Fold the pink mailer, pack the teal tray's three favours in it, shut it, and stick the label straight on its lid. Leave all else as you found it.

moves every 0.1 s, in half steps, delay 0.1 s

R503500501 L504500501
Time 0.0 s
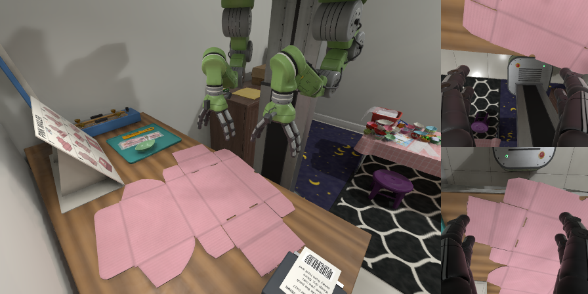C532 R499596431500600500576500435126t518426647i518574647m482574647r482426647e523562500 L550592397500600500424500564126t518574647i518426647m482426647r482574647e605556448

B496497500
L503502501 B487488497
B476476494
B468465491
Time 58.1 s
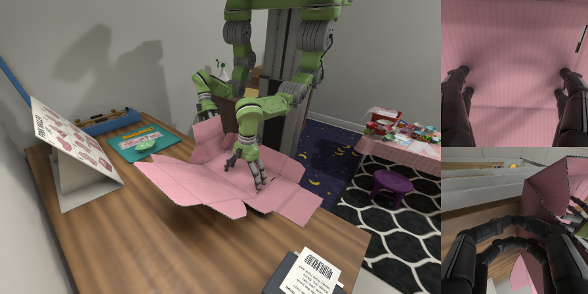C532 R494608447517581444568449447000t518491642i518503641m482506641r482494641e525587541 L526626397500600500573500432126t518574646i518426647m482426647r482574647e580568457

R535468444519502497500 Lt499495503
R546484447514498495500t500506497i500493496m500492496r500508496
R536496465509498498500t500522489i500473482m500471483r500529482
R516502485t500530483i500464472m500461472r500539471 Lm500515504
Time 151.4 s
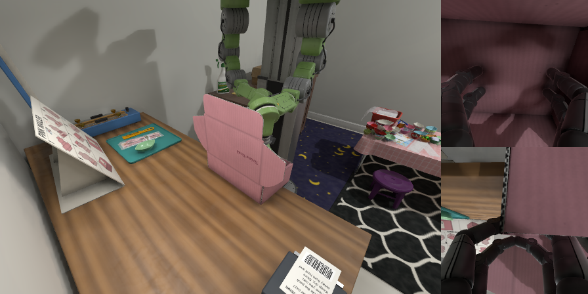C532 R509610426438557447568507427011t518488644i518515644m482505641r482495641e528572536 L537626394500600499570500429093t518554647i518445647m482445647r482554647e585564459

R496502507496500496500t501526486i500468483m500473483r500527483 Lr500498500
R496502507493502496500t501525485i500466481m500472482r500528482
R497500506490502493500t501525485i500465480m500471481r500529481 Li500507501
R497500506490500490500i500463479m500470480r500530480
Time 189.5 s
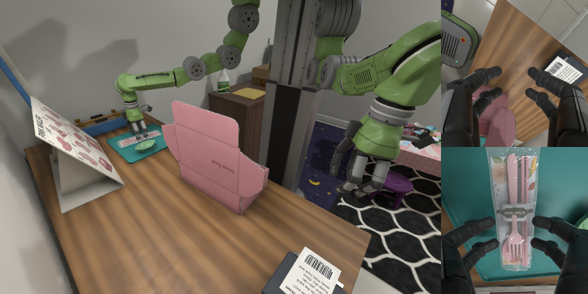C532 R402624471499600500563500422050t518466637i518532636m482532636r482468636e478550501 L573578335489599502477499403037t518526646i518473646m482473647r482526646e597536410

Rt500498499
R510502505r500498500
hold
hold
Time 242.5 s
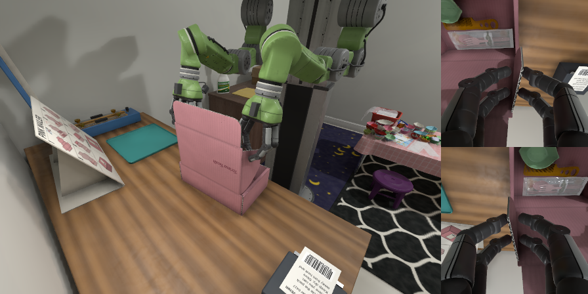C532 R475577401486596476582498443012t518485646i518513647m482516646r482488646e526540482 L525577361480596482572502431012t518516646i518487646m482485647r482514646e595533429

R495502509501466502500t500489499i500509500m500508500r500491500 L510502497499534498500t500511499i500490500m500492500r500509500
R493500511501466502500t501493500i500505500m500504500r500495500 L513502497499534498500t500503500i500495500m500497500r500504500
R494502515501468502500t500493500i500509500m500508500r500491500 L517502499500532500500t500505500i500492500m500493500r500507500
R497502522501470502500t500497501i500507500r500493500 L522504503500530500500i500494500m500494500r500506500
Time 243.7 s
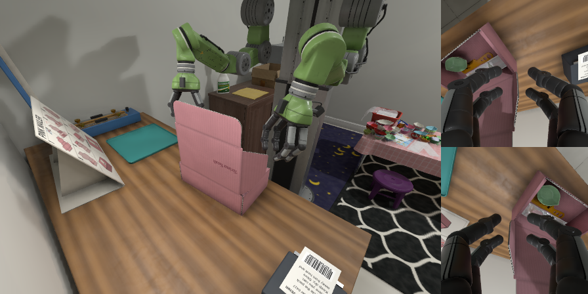C532 R474577418496596473599501487037t519474647i518526647m482527646r482474646e526544494 L542577363475596490533499406037t518527646i518474647m482474647r482526647e606537432

R494488505502488506500 L526470485510504497500t500503500i500497500m500497500r500503500e475480441
R488470507503474510500e473492468 L549436469519508495500e471450411
R484464505504468512500 L553426461519504495500t500508500i500492500m500492500r500509500
R482466503505466514500 L541442465518496494500t500502500i500497500m500497500r500503500
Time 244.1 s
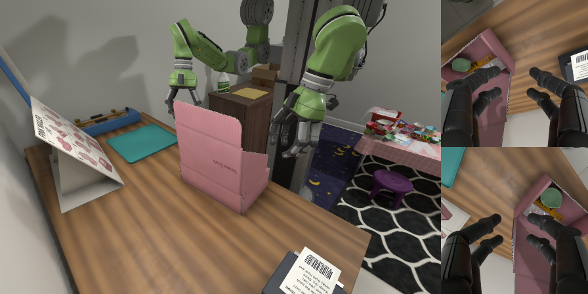C532 R471573418494596474600506500037t519474647i518527647m482527646r482474646e525543492 L547569358477597500530507405042t518529646i518471647m482471647r482529647e604533426

R481466505505466514500 L519464475514482495500t500506500i500493500m500493500r500507500
R482466506504468515500 L499480483508470494500t500510500i500490500m500490500r500510500
R484466505504468515500 L490492490504466492500t500515500i500485500m500485500r500515500
R482466503504468512500 L488494491502464493500t500501500i500498500m500498500r500501500e462490454
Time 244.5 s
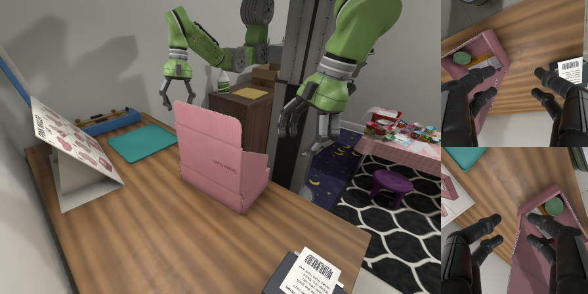C532 R466566418490597476596516524037t519474647i518527647m482527646r482474646e522540489 L550562351481598505544513411061t518539646i518462647m482462647r482538647e602522418

R485470497504468512500 L488496491502464493500t500501500i500498500m500498500r500502500e463496455
R486474488504468515500e471488462 L489496489502464493500t500503500i500496500m500496500r500504500e460496452
R488480479504468515500e466482450 L489494489502464493500
R491482472505466514500 L487494490501464494500t500502500i500498500m500498500r500502500
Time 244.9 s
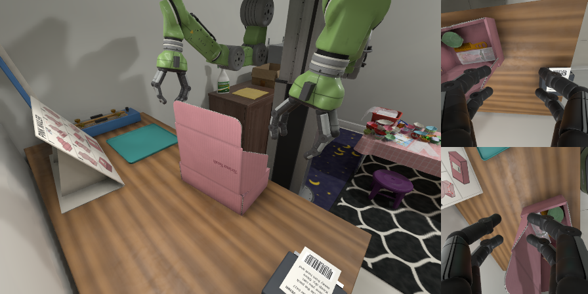C532 R462559416486596477585524547037t519474647i518527647m482527646r482474646e518537486 L546561348486599503567512426072t518544646i518456647m482456647r482544647e598520414

R493484465505468514500 L488496491501464494500t500501500i500498500m500498500r500502500
R495488461503468513500 L490496490502464493500
R499490460503470513500 L489490489504464495500
R508490458501474512500t500501500i500499500m500499500 L487488490502464496500
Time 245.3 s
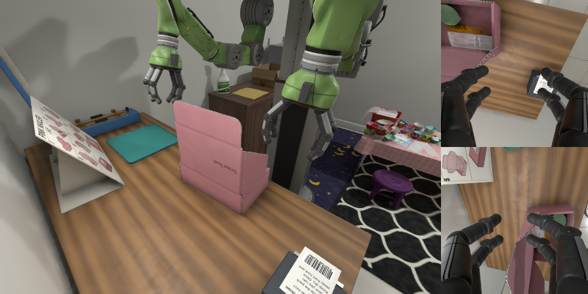C532 R459556407483596477568528567037t519474647i518527647m482527646r482474646e515534479 L543559344490600501584509447076t518546646i518454647m482454647r482546647e595515411

R533494454501482507500 L488486491501464494500
R560498451 L487482490499464496500
R576500451i500499500m500499500r500501500 L489474489498464497500
R582500449498500501500t500501500i500499500m500499500r500502500 L489470489496466498500
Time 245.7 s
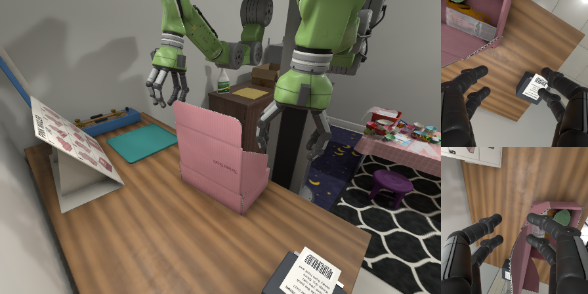C532 R466555396481595476560530575035t519475647i518526647m482526646r482474646e517532472 L539558341495600502596505472077t518546646i518453647m482453647r482547647e590509407

R582500449t500504499i500494499m500495499r500505499 L494470495496478501500
R579502449t500501500i500499500m500499500r500501500
R579502449t500503499i500496499m500496499r500503499
R576502454t500499501i500501501m500501501r500499501
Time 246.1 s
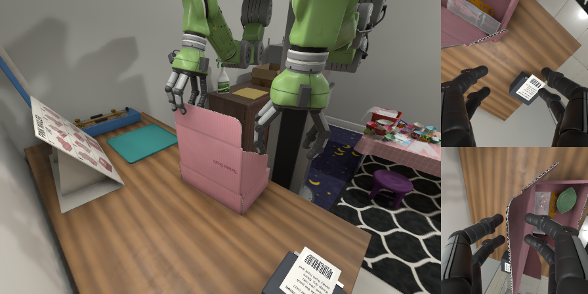C532 R482555383481595476559531574030t519477646i518523646m482523646r482477646e524531466 L538558339498600503599503485077t518546646i518453647m482453647r482547647e587506405

R549500475
Rr500499501
R503502508i500501500
Rt500504500i500496500m500497500r500503500 L499466506
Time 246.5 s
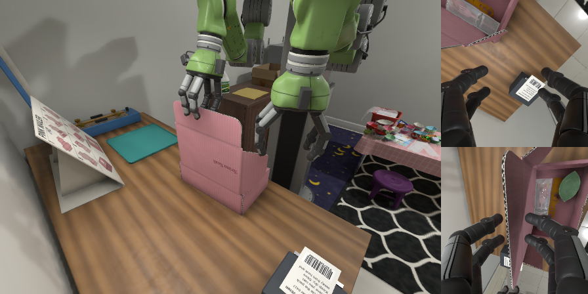C532 R490555377481595476559531574032t519476647i518524647m482524647r482476647e528529462 L538558339498600503599503485077t518546646i518453647m482453647r482547647e587507405

Rt500506500i500494500m500494500r500505500
Rt500506500i500494500r500505500
Rt500506500i500494500m500494500r500505500
Rt500506500i500494500m500494500r500505500
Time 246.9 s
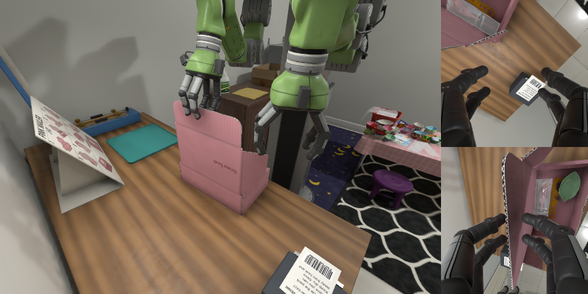C532 R490555377481595476559531574020t519482647i518518647m482519647r482480647e528529462 L538558339498600503599503485077t518546646i518453647m482453647r482547647e587507405

Rt500506500i500494500m500494500r500505500
Rt500506500i500493500m500494500r500505500
Rt500506500i500493500m500494500r500505500
Rt500506500i500493500m500494500r500505500
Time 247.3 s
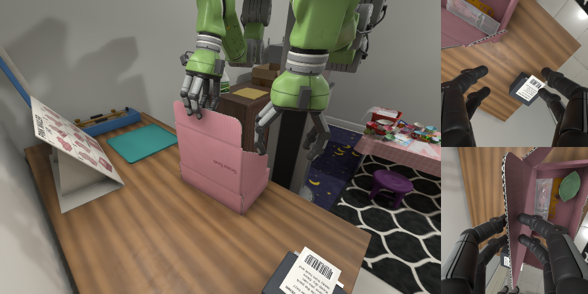C532 R490555377481595476559531574004t519490647i518510647m482511647r482487647e528529462 L538558339498600503599503485077t518546646i518453647m482453647r482547647e587507405

Rt500506499i500494499m500494499r500506499
Rt500501499i500498499m500497499r500506500
Rm500499499r500505500
Rt500507497i500490496m500492497r500505498
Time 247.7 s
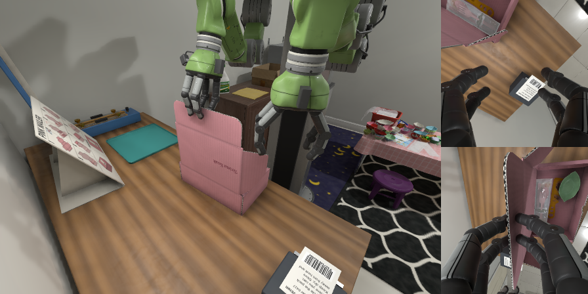C532 R490555377481595476559531574001t519491648i518509648m482509647r482491647e528529462 L538558339498600503599503485077t518546646i518453647m482453647r482547647e587507405

Rt500517492i500477488m500479489r500518490
Rt500525486i500466479m500468480r500529481
Rt500526484i500464476m500466477r500532478
R503500508500500500500t500526485m500467479r500531479
Ri500465477
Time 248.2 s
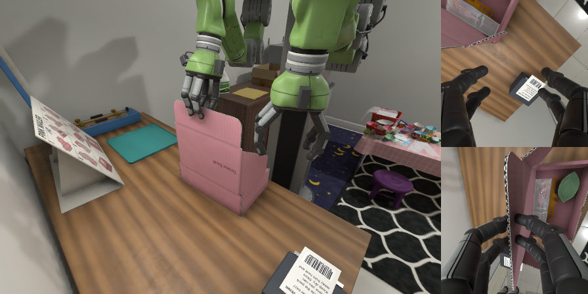C532 R490555377481595476559531575000t519493647i518506647m482506646r482493646e528529462 L538558339498600503599503485077t518546646i518453647m482453647r482547647e587507405

L501466504
Rt500525485
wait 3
R505502506
R505506509 L502468506
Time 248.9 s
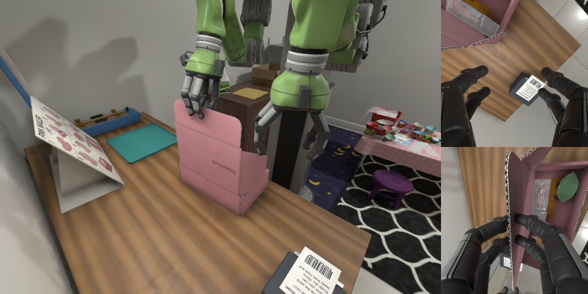C532 R490555377481595476559530575000t519494647i518506647m482506646r482493646e528529462 L538558339498600503599503485077t518546646i518453647m482453647r482547647e587507405

R506508511 L502470506
hold
R503508508 L499468506
hold
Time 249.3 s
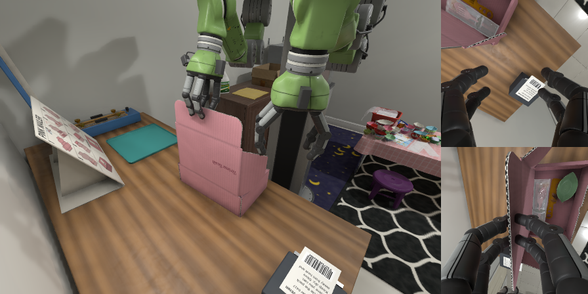C532 R490555377481595476559531575000t519493647i518506647m482506646r482493646e529529462 L538558340498600503599503485077t518546646i518453647m482453647r482547647e587507405

hold
R517512525489500509500 L501464502492500506500
R533516545475500517500
R541520557469500522500
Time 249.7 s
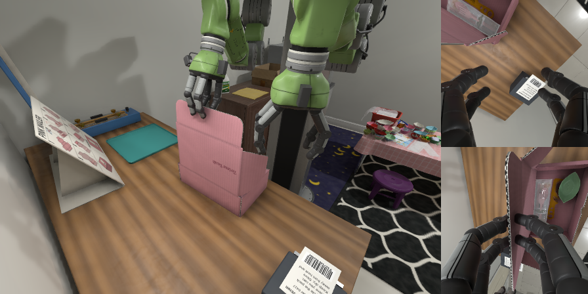C532 R492555379476593471558538573000t519493647i518506647m482506646r482493646e530532464 L538558339497600502599503485077t518546646i518453647m482453647r482547647e588507405

R538522552469500522500
R529524541470500523500
R522526531470500523500m500469480r500532478
R518528527470500523500
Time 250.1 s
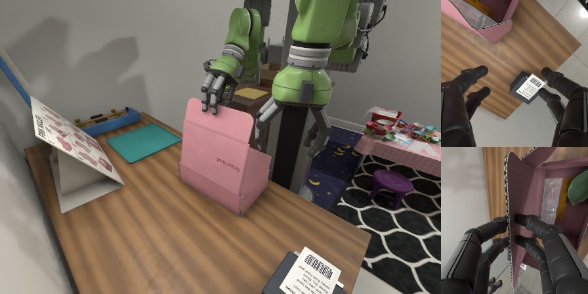C532 R499558388461578451549562561000t519493647i518506646m482506646r482493646e539551482 L538556339496600502599504485077t518546646i518453647m482453647r482547647e588506405

R517532525470500523500
R516536523470500523500 L499480506
R516540523470500523500i500466478
R514544522472500522500
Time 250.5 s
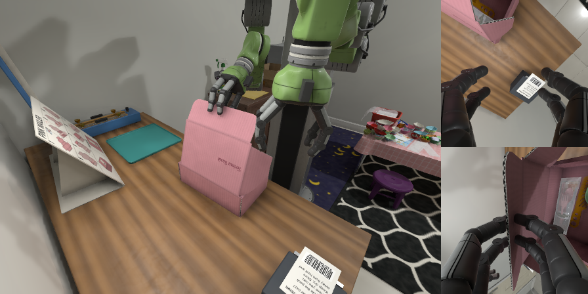C532 R502560392449558436537582545000t519493647i518506646m482506646r482493646e545564498 L538556339496600501599504485077t518546646i518453647m482453647r482547647e588506405

R512544519475498520500t500520490i500474486m500476487r500526485
R509542515486498511500t500507497i500491496m500491496r500509496 L500486503
R506536511t500499500i500501500m500501500r500499500
R505532509t500498500
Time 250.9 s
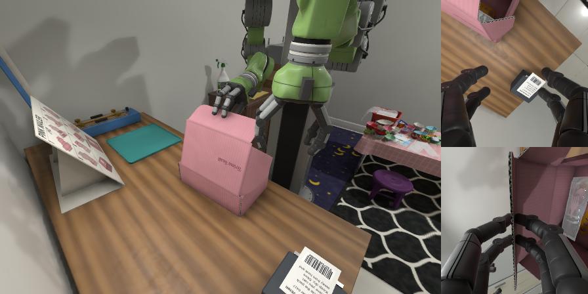C532 R505565396444542429526591532000t519492647i518506647m482506646r482492646e548571513 L538555339496600501599504485077t518546646i518453647m482453647r482547647e588506405

R506530511504500499500t500501500
R506526511505500496500t500501500r500501500 L502486506
R507526509505500496500t500500499i500503500m500503500r500500499
R507528509506500495500t500493498i500510500m500510500r500493499
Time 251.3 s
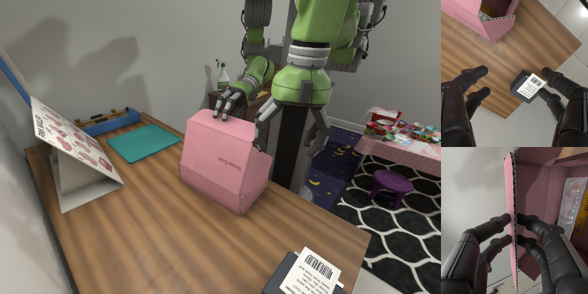C532 R506569397444543429528590533002t518489648i518507646m482507646r482489647e548571516 L538556339496600502599504485077t518546646i518453647m482453647r482547647e588506405

R507528509509500495500t500500498i500504500m500504500r500498499
R505528509509500495500t500497498i500507500m500507501r500495499
R506528508508500494500t500499498i500505500m500506500r500497499
R506528508508500494500t500493498i500511500m500511500r500490499
